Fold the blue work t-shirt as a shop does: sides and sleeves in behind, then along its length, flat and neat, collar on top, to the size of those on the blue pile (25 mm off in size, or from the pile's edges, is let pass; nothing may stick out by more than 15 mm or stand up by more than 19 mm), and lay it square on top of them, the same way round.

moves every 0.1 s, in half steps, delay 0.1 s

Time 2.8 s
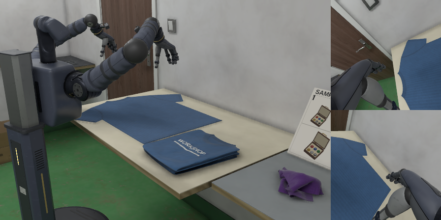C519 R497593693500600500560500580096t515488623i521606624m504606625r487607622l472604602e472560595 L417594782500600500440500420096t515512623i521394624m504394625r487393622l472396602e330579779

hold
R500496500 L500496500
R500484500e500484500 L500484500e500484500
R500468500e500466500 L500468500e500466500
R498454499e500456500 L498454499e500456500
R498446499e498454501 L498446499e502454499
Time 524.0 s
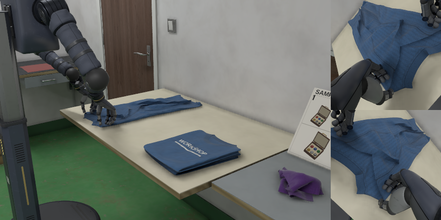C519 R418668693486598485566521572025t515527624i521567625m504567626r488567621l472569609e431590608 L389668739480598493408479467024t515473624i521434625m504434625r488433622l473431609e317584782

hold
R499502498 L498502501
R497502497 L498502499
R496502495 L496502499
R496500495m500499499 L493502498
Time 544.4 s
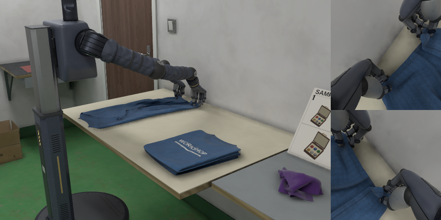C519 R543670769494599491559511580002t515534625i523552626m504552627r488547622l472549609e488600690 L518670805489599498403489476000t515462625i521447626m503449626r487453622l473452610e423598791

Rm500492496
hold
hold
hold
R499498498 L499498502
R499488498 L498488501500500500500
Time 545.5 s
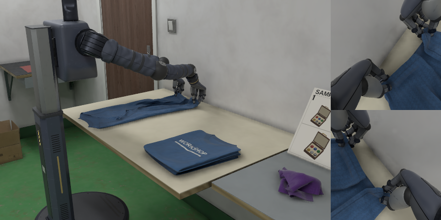C519 R542664768495600492560509580002t515534625i524551626m504552627r488547622l472549609e491599684 L517663804491600498403491476000t515461625i522447626m504449626r487453622l473452610e419597797

R498476499502498499500 L498476501499500498500
R499478498 L498476499
R498476499502500499500 L497476497
R498476499 L498476499501500498500
R498478499 L498478499
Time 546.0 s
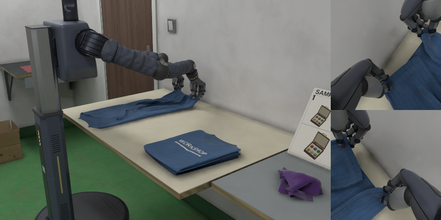C519 R541657768495600494559508580002t514535625i521551626m504552627r488547622l472549609e493598680 L516657804493600498403493476000t515461625i522447626m504449626r487453622l473452610e417596801

R498486499 L498488499
hold
L500500500
hold
R500500500
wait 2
R501508502 L501508502
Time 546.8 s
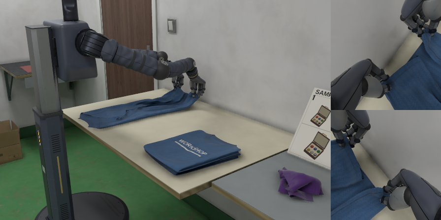C519 R541655767495600494559508580002t514535625i521551626m504552627r488547622l472549609e493598680 L516655804493600499403493476000t515461625i522447626m504449626r487453622l473452610e416595802

R502516501 L502514501
R502520501 L502518501
R503520503 L502518501
R502520501 L502516499
R502520501 L502516501499500502500
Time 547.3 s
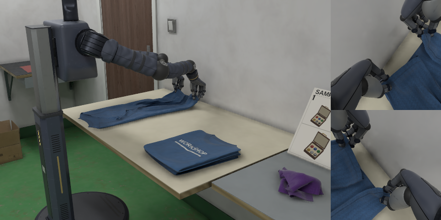C519 R542660768495600494559508580002t514535625i521551626m504552627r488547622l472549609e491599682 L517659804493600498403493476000t515461625i522447626m504449626r487453622l473452610e418597800

R502520501 L502516501
R502520501 L502516501
R502520501 L501518502
R502520501 L501518502
R503518503 L502516501500502500500
